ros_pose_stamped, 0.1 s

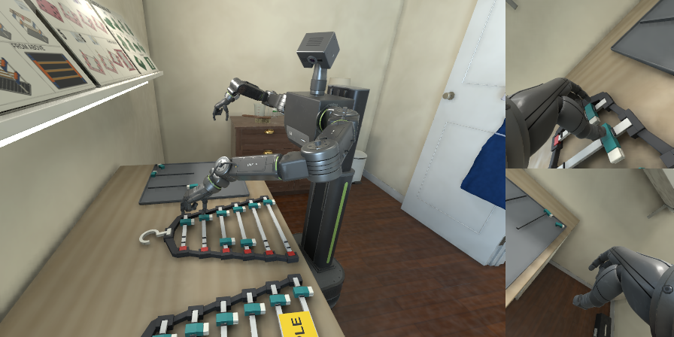R 379 -412 224, 0 0 -100, 96 -26 0, 36, tips 13 6 105, 12 72 106, 5 36 62, -8 34 56, -18 33 50. L 620 180 47, 14 -2 -99, -98 16 -14, 35, tips 13 -6 104, 13 -72 105, 5 -36 62, -8 -34 55, -18 -33 50. Base. Camera 674 857 523, -33 -84 -42, -94 35 4
right_pose: {position: {x: 0.3788, y: -0.4119, z: 0.2237}, orientation: {x: 0.795, y: 0.607, z: -0.001, w: 0.003}}
right_gripper: {position: 0.0356}
right_thumb: {thumb_x: 0.0127, thumb_y: 0.0060, thumb_z: 0.1046}
right_index: {index_x: 0.0125, index_y: 0.0722, index_z: 0.1056}
right_middle: {middle_x: 0.0052, middle_y: 0.0362, middle_z: 0.0620}
right_ring: {ring_x: -0.0081, ring_y: 0.0337, ring_z: 0.0555}
right_little: {little_x: -0.0177, little_y: 0.0332, little_z: 0.0498}
left_pose: {position: {x: 0.6203, y: 0.1798, z: 0.0468}, orientation: {x: -0.646, y: 0.761, z: -0.053, w: 0.044}}
left_gripper: {position: 0.0352}
left_thumb: {thumb_x: 0.0132, thumb_y: -0.0065, thumb_z: 0.1045}
left_index: {index_x: 0.0128, index_y: -0.0722, index_z: 0.1054}
left_middle: {middle_x: 0.0052, middle_y: -0.0364, middle_z: 0.0620}
left_ring: {ring_x: -0.0080, ring_y: -0.0336, ring_z: 0.0552}
left_little: {little_x: -0.0181, little_y: -0.0326, little_z: 0.0498}
base: {forward: 0.0000, left: 0.0000, turn_left: 0.000}

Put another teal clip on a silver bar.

right_pose: {position: {x: 0.3786, y: -0.4120, z: 0.2235}, orientation: {x: 0.795, y: 0.607, z: -0.001, w: 0.002}}
right_gripper: {position: 0.0360}
right_thumb: {thumb_x: 0.0128, thumb_y: 0.0059, thumb_z: 0.1049}
right_index: {index_x: 0.0125, index_y: 0.0724, index_z: 0.1056}
right_middle: {middle_x: 0.0052, middle_y: 0.0362, middle_z: 0.0621}
right_ring: {ring_x: -0.0081, ring_y: 0.0338, ring_z: 0.0556}
right_little: {little_x: -0.0183, little_y: 0.0331, little_z: 0.0490}
left_pose: {position: {x: 0.6203, y: 0.1802, z: 0.0541}, orientation: {x: -0.646, y: 0.760, z: -0.054, w: 0.044}}
left_gripper: {position: 0.0354}
left_thumb: {thumb_x: 0.0130, thumb_y: -0.0063, thumb_z: 0.1041}
left_index: {index_x: 0.0128, index_y: -0.0725, index_z: 0.1054}
left_middle: {middle_x: 0.0052, middle_y: -0.0362, middle_z: 0.0613}
left_ring: {ring_x: -0.0080, ring_y: -0.0337, ring_z: 0.0545}
left_little: {little_x: -0.0180, little_y: -0.0325, little_z: 0.0498}
